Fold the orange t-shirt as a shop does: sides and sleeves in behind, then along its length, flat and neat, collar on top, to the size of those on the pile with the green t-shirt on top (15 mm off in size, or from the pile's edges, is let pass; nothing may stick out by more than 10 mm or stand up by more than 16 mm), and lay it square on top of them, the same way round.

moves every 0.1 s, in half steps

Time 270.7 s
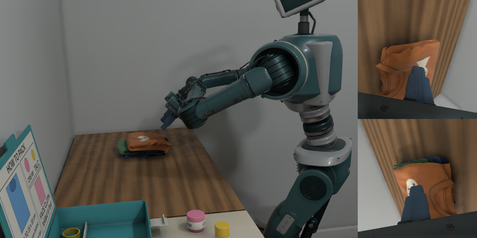C514 R478616697433574491573568509000e588570718 L480616660434575502425434503000e510584585

R490448515503500480500e467448492 L494448481499498474500
R488450515503500480500e464450487 L492450480499498474500
R488454515503500480500 L491452479499498474500
R489462513503500482500 L490460481500498477500
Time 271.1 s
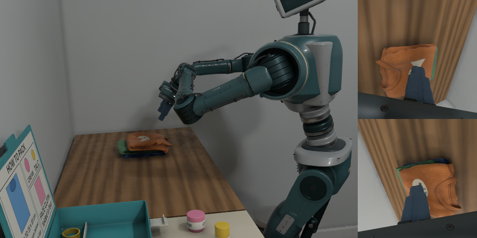C514 R475606700444583493582556510000e581560715 L479605656450586501414450502000e506579583

R488466510501500485500 L489468483499498478500
R489474507502500488500 L490476486499498480500
R494486504 L494486493
R499496502501500498500
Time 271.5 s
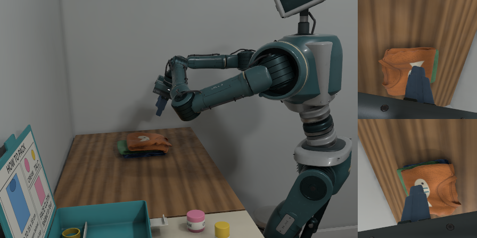C514 R473601701450587494586550511000e576555711 L477601653459591501409459501000e505576583

L500500500
hold
hold
R497504503499500502500 L499506497500506504500
R493510506500500506500 L498514495502514507500
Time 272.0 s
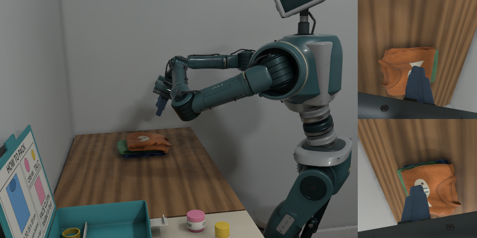C514 R473601701450586493586550511000e576555711 L477601653458591501409458503000e505576582

R493512506499500508500 L496518492501516509500
R493512506499500508500 L495518492500518511500
R493512508499500508500 L496518494500518511500
R493514508499500508500 L496520492503518510500
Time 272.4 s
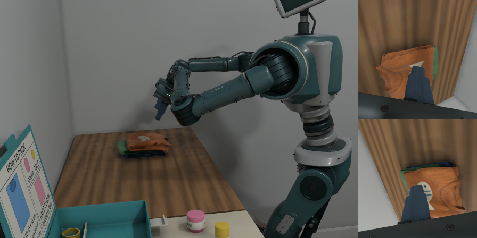C514 R472604703445583493582556510000e577558712 L476605652452587508414452514000e504579576

R493516508499500508500 L496520492503520510500
R493516508499500508500 L496522492502520511500
R493518508499500508500 L496524494504522512500
R493518508499500508500 L496526494504524512500
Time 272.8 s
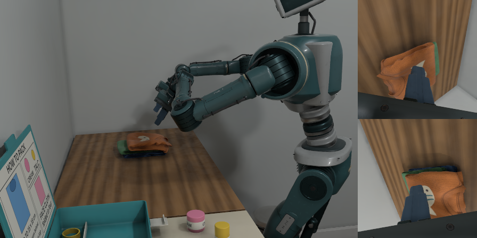C514 R470608705440580492579560510000e578561712 L475610650447583518421444526000e504582567

R491520507498500510500 L496528494504524512500
R492522505498500510500 L496528494506524513500
R492524505499502508500 L498530495506526513500
R490524505499502508500 L498532495508526514500
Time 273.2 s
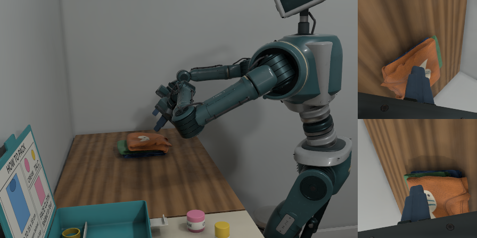C514 R468612706435575492575566509000e579565712 L475616649444577531433436537000e505584558

R490526503498500510500 L498532495508526512500
R490526503498500510500 L498532495508526512500
R492526505499500508500 L497534497508528512500
R492524504499500508500 L497532497509528510500
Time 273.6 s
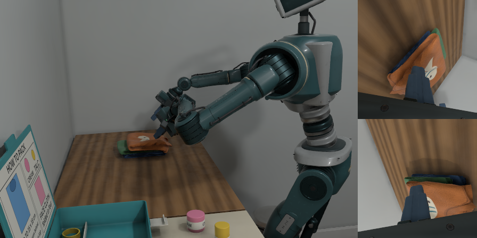C514 R466618707430571491570571508000e580570710 L474623648445569547447428545000e507586547

R493526502499500508500 L495532496509526510500
R493526502499500508500 L494532498509526510500
R493528502500500506500 L496532500510526508500
R493528502500500506500 L496534499511524506500
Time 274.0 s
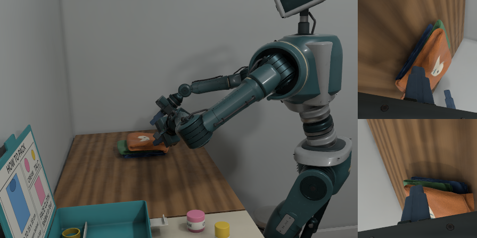C514 R465624707426567491566574508000e579574708 L473630648451562562462422549000e509587540

R493530502500500506500 L494534500511522506500
R493530502500500506500 L493534502510520508500
R491536501499500508500 L493538506512518509500
R491538501499500508500 L494540511511516506500
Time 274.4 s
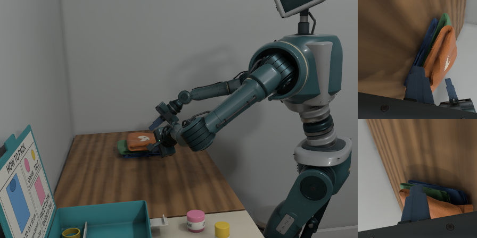C514 R463631708423563490562578508000e578579704 L472638648458554573474416547000e511589537

R494542498498500506500 L493536519509514503500
R494536498499500504500 L490524526506508502500
R497526497 L493510536502504501500
R498516493 L492498538
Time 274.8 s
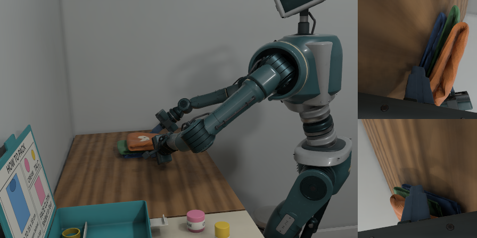C514 R462638707421560489560580507000e576583698 L470644654463550578478413545000e511591543

R500508496 L495496526
hold
hold
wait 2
L500498500
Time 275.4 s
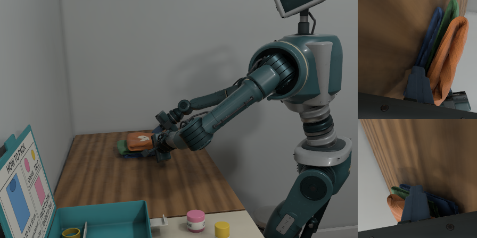C514 R462639706421561489560580507000e576583697 L470643657463550578479414545000e510590546

R499500497 L499498502
R500500496 L500498504
R500500494 L500500506
R500500494 L499500508
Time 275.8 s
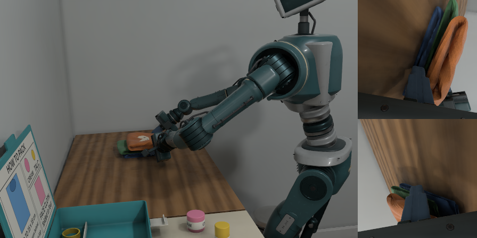C514 R462639706421561490560580507000e576583697 L470643658463550578479414545000e510590546

hold
R500500494
R500500494 L500498504
L500498504
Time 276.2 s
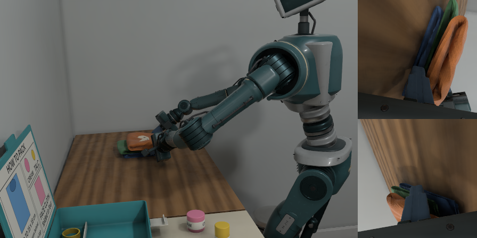C514 R462639706421560490560580507000e576583698 L470643658463550578478414546000e510590547

R503500492500500500500 L502498505
R505500493 L504498506
R507500494 L506498507502502501500
R509500493498500499500 L506498507
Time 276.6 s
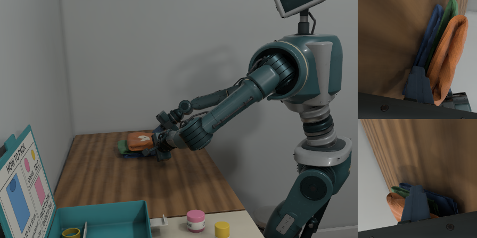C514 R463639705421560491560580507000e577584699 L470643658463550578479414546000e510591547

R511502493498502499500 L509498505
R511502493 L509498505500502500500
R514500492500502500500 L507498505500504500500
R514500492 L507498505
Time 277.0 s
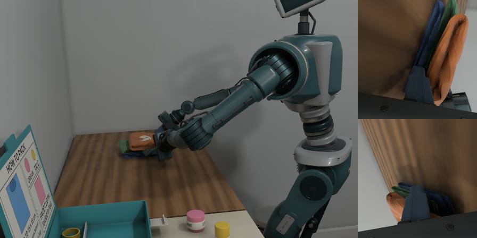C514 R465639705421560493560580506000e581584703 L472643659464550578480414546000e510590547

R509500493 L509498505
R507500494 L506500507503502499500
R507500494498500499500
R505502493 L500498504500502500500
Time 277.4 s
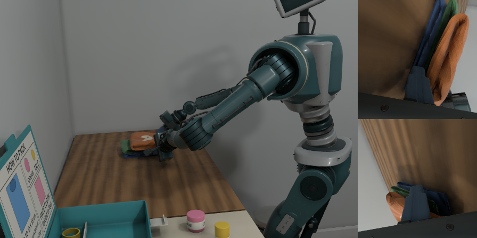C514 R467639705421560493560580505000e582584705 L473643659465550579480413546000e510591547

R503502492
hold
hold
hold
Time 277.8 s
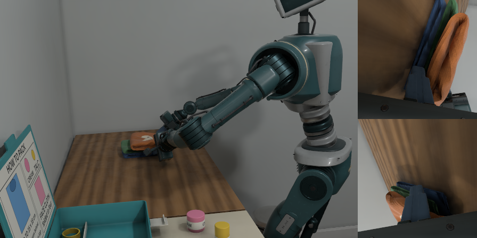C514 R467639705421561493560580505000e583584705 L473643659465550579480414546000e510590547

R500500500499498502500 L501500496502500501500
R497500508 L503500491
R498502512 L502502488496500499500
R497504514 L500504487489500494500
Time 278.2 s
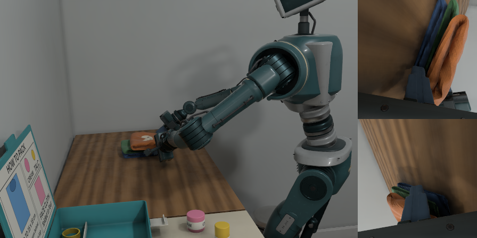C514 R467639706420560492560580505000e582584704 L473643657466552578479414548000e510590545

R497510509 L500506489484500492500
R497516503 L498508493481500493500
R498518499 L498510499481502493500
R498514499 L499508502482500491500
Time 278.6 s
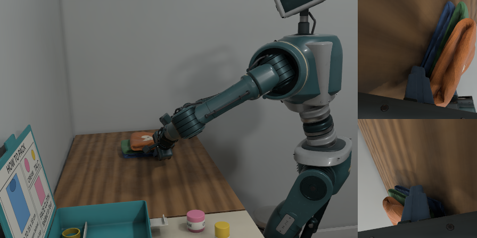C514 R466643707420560492560580505000e581586702 L473645656470564571475423558000e505582548

R500508496 L500504506
R501504492 L499502508496500499500
R500500487 L498502510
R502500488 L498500512
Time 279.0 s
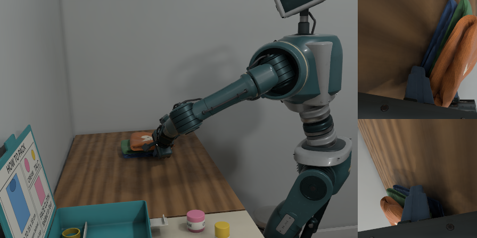C514 R466643706420560493560580505000e581586701 L473645658470566569474425561000e503579552

R502500490
L502500507
R500502487
R505500487 L506500507
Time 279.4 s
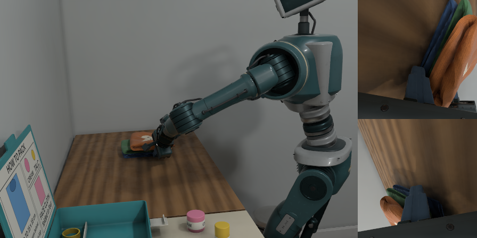C514 R467643706420560494560580505000e581586702 L472645658470567568474425561000e503579552

R509500486 L509500503500502500500
R512502485 L514500503
R516502485498500499500 L516500502
R519502484 L518500503503504499500
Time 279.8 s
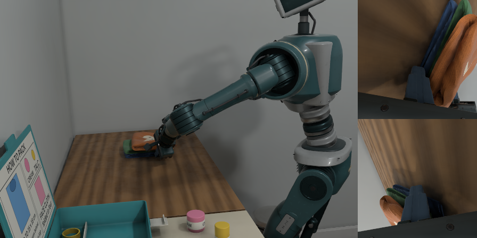C514 R470643705420560494560580505000e584586705 L475645657470567568474426562000e503580551

R521502482498500499500e521500518 L521500501
R521502482e521500518 L521500501
R521502482 L521500501
R519502484498500499500 L521500501500504500500
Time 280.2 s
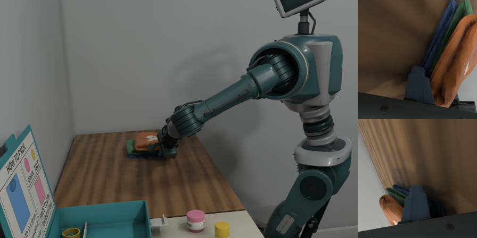C514 R474643704420560495560580504000e589587708 L478645656472567569475426562000e504581549

R519502484 L518500503
R516500485 L516500504
R512500485 L511500504
R507500486497498501500 L509500505503502499500
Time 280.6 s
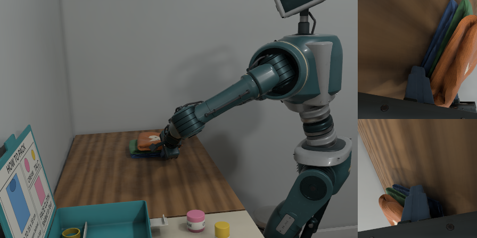C514 R477643703420560496560580504000e592588710 L481645655472567569475426562000e504581548

hold
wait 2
R500500489498498499500
R500500487 L506500507
R504500484 L507500505
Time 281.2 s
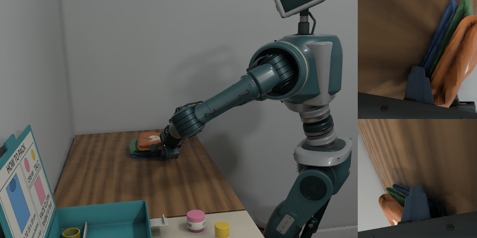C514 R477643703420560496560580504000e593589710 L481645655473567569475426562000e504581547

R506500483 L509500503
R506500483 L509500503
R505502487 L509500503
R501500496 L507500498
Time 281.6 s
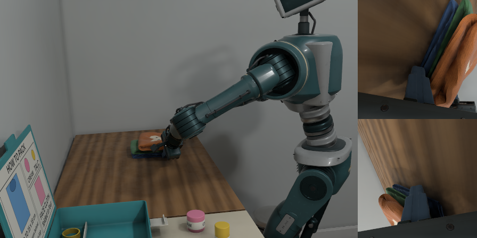C514 R478643702420560496560580504000e594590711 L482645654473567569475426562000e505582546

R499500504 L505498493
R500498513 L502498488
R505494515499500502500 L506496485502496501500
R513492511499498504500 L510490489504490501500
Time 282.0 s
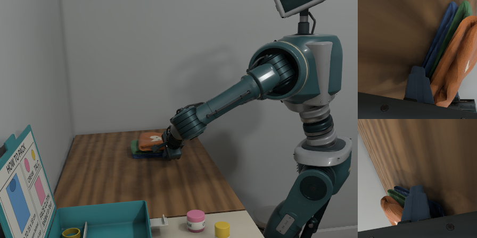C514 R478643704420559495559580503000e595588712 L483645652472566570475425561000e506582544

R517492506498498506514 L514486492505486504507
R519492507499498508507 L513484494505482504500
R520492503499498508508 L515484495506482502508
R519490505499498508500 L516486497508482503500
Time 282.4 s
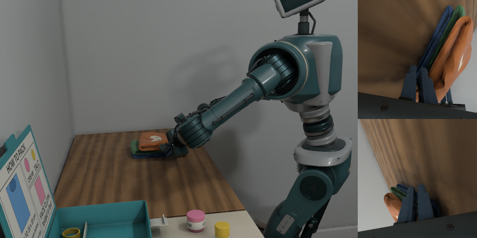C514 R482641706417555493555583504006e600589715 L486641651463563568469422555006e510588540

R519492505499498508503 L517488495507480505503
R520494503499498508500 L517486494507478505500
R523492502498498510504 L517486494507476505505
R524494498498496510500 L519490494508476507500
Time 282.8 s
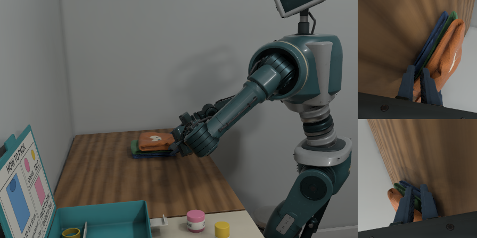C514 R487639706413549492549587504013e606590717 L490638649450558564464419545013e515594540

R525494496498496510506 L521494495508476507505
R525494495499498508500 L525494496508474507500
R528494493499498508507 L528494500505472508508
R530494494498498510500 L532494506505472508500
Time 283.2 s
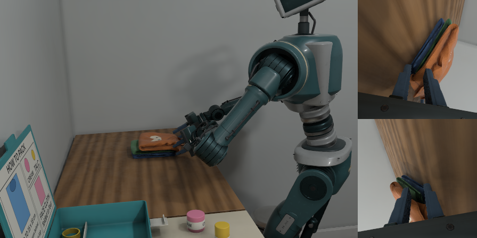C514 R493638706411544489543590504026e614592718 L495637649435552556461414534026e522603543

R528494493498498510508 L533494508507472509508
R527496495499498508500 L532496512507472509500
R525496495499498508505 L529496515505474508505
R523498496499498508500 L524496515505474510500e532524557
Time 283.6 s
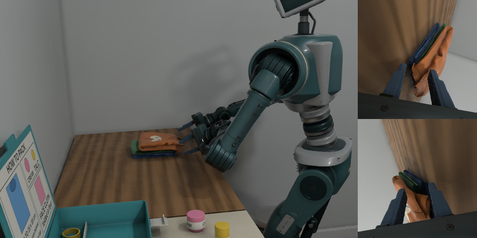C514 R499637704408537488537593504039e621594718 L502636651422545544461410521039e530611553

R520496492499498508505 L520498516505474510505
R517498489499498508500 L516500519505474510500
R513498483497500508503 L513502522503474510503
R511498476497500508500 L512502526503474510500
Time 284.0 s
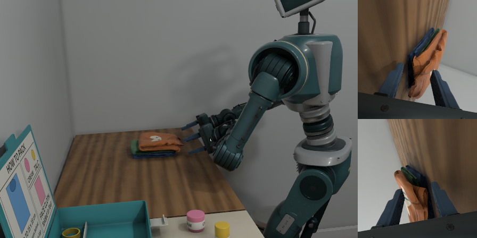C514 R502636702406532487532595503047e626597717 L505635655412537528465407511047e537615566

R507498470500500506503 L512504526503476510500
R504498472500500504500 L510504525501480509500
R501500468499500504500 L507506522502482507500
R498500471 L503506520502486507500
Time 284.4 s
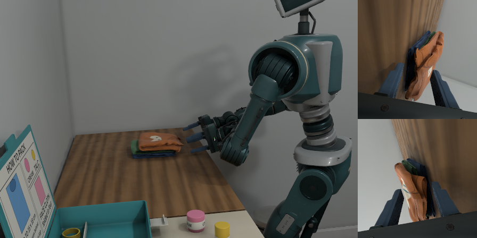C514 R504636696405528486528596503050e629603711 L507636661406530514470405504047e544616579

R495502468 L497506518500490504503
R493504467 L489508519501492503500
R493506474 L486506514
R496504488 L493502508
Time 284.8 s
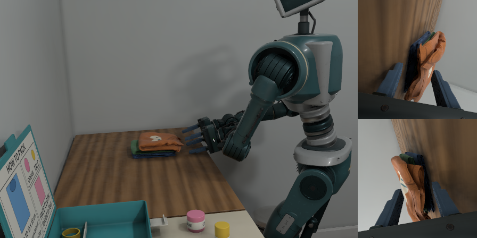C514 R502637689405528486528596502050e628608706 L506638664404528508472404501050e546615586

L499502502500500500500
R500500500
hold
hold
R496502499502500501500 L496500499
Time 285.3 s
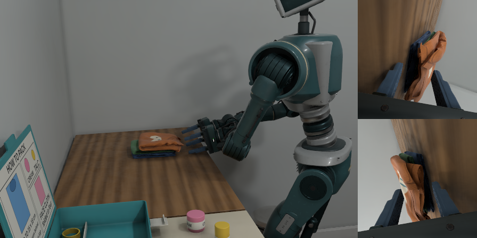C514 R502637689405528486528596503050e628608705 L506638665404528508472404501050e546615586

R490502498 L491500497498500499500
R488502498502502501500 L487498495
R488502498 L486498497
R486504497 L486500497
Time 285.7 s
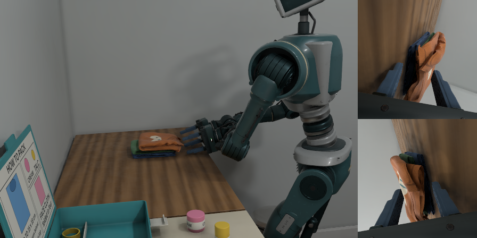C514 R500638689405528488528596504050e626609704 L503638664404528508472404502050e545614586

R484502498 L484500496
R484500496501500503500 L483500494
R484500498 L484498496
R484502498 L484498496499500502500
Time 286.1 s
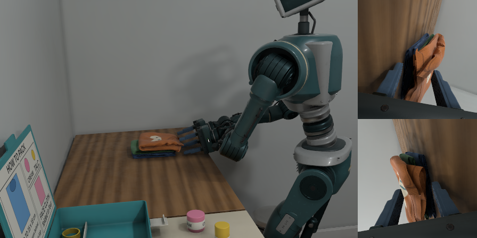C514 R497638688404527488526596504050e623609703 L500638663404528508472404502050e544614584

R484500498 L484500496
R486500497 L486500497
R486500497 L490498498
R488502498 L490500498
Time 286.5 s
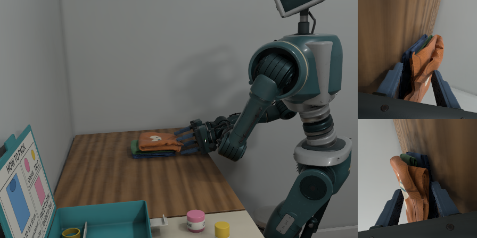C514 R493638687404527488526596504050e619609702 L497637662404527508473404502050e542614584

R488500498 L492500499
L494500498
hold
hold
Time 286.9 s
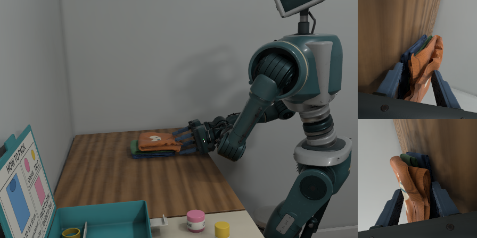C514 R492638687404527488527596504050e618609702 L496637662404527508473404502050e542614583

hold
R502498501500500500497 L502498501500500500497
R501498503500500500493 L504498501500500500493
R503496503500502500494 L503496503500500500494
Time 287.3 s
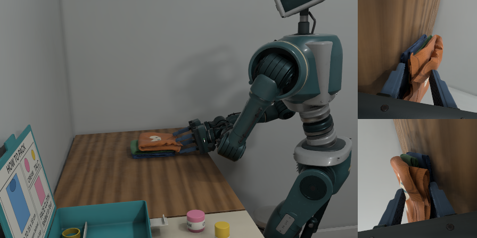C514 R492638687404527488527596504041e618609702 L496637662404527508473404502041e542614583

R503494503500500500493 L503496503500500500493
R503494503500500500493 L502494505500500500493
R504494508500500500493 L502496507500500500493
R504496506 L502498507
